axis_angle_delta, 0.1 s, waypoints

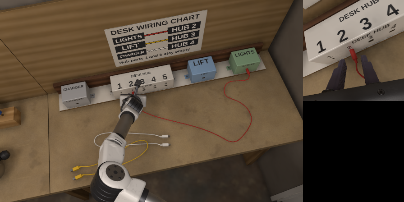R 909 75 91, 63 -13 -77, -35 -93 -13, 31. Base. Camera 315 139 1180, 44 -11 -89, -35 -93 -6

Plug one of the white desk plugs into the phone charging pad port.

position: -3.0 0.0 1.4; rotation: 0.42 0.48 -0.77 15.1
base: 0.0 -0.1 0.0
